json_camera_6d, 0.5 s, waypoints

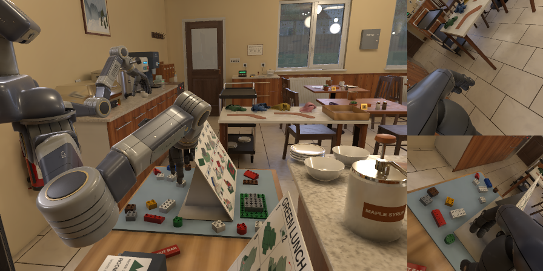R -73 110 768, -1 96 29, -25 -28 92, 45, tips 15 16 124, 24 77 125, 6 77 125, -10 40 66, -22 39 60. L -332 -230 1467, 3 96 28, -55 25 -79, 96, tips 15 12 123, 21 -106 124, 4 -106 125, -13 -107 122, -28 -104 102. Base. Camera 548, -3 -96 -29
{"right": {"position": [-0.073, 0.110, 0.768], "rotation": [-0.967, 0.061, -0.246, -0.253, -0.284, 0.925], "gripper": 0.045, "thumb": [0.015, 0.016, 0.124], "index": [0.024, 0.077, 0.125], "middle": [0.006, 0.077, 0.125], "ring": [-0.010, 0.040, 0.066], "little": [-0.022, 0.039, 0.060]}, "left": {"position": [-0.332, -0.230, 1.467], "rotation": [0.833, 0.136, -0.537, -0.553, 0.251, -0.794], "gripper": 0.096, "thumb": [0.015, 0.012, 0.123], "index": [0.021, -0.106, 0.124], "middle": [0.004, -0.106, 0.125], "ring": [-0.013, -0.107, 0.122], "little": [-0.028, -0.104, 0.102]}, "base": [0.000, 0.000, 0.000]}

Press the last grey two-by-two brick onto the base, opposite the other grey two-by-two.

{"right": {"position": [-0.187, 0.145, 0.827], "rotation": [-0.658, 0.214, -0.722, -0.753, -0.170, 0.636], "gripper": 0.045, "thumb": [0.015, 0.016, 0.124], "index": [0.024, 0.077, 0.125], "middle": [0.006, 0.076, 0.125], "ring": [-0.010, 0.041, 0.065], "little": [-0.021, 0.039, 0.059]}, "left": {"position": [-0.332, -0.230, 1.467], "rotation": [0.833, 0.136, -0.537, -0.553, 0.252, -0.794], "gripper": 0.096, "thumb": [0.015, 0.012, 0.123], "index": [0.021, -0.106, 0.124], "middle": [0.004, -0.106, 0.125], "ring": [-0.013, -0.107, 0.122], "little": [-0.028, -0.104, 0.102]}, "base": [0.000, 0.000, 0.000]}
